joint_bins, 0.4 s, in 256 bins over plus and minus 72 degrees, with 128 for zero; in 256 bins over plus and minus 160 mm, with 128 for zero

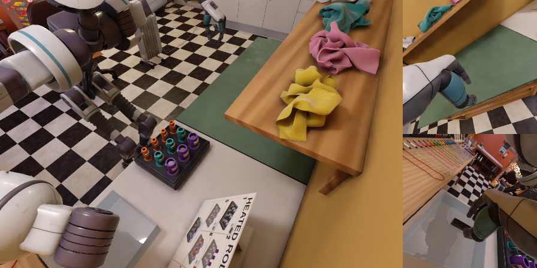R joints -28 116 56 87 118 -114 -155, 625 -528 131, 0 3 -100, -100 8 0, 34, tips 21 31 153, 30 85 155, 6 85 154. L joints 136 104 -78 138 84 -76 35, 492 447 240, -1 1 -100, -100 1 1, 22, tips 21 -28 153, 22 -87 155, 9 -55 93. Torso joints 290. Base. Camera 960 -480 722, -33 53 -78, 87 50 -3

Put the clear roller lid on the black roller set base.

130 129 125 127 127 129 126 73 128 126 128 128 129 128 128 128 129 128 128 128 128 128 128 128 47 128 128 128 128 128 128 128 128 128 129 128 128 128
